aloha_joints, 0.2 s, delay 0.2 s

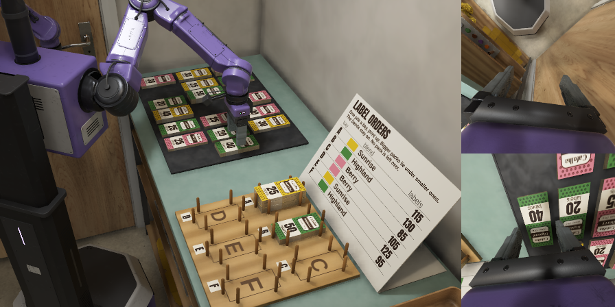R joints 128 -7 -72 126 81 -70 -33, 249 -534 918, -1 0 -100, 79 61 -1, 69. L joints 168 16 31 141 -19 -48 51, 310 130 935, 0 0 -100, 26 97 0, 94. Torso joints 692. Base. Camera -955 -916 1831, 75 25 -62, 32 -95 0
[2.927, 0.285, 0.538, 2.455, -0.327, -0.839, 0.889, 1.00, 2.242, -0.120, -1.260, 2.195, 1.417, -1.228, -0.581, 0.74, 0.692, 0.000, 0.000, 0.000]

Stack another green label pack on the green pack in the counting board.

[2.927, 0.284, 0.539, 2.454, -0.327, -0.840, 0.890, 1.00, 2.231, -0.100, -1.237, 2.194, 1.436, -1.200, -0.605, 0.74, 0.692, 0.000, 0.000, 0.000]
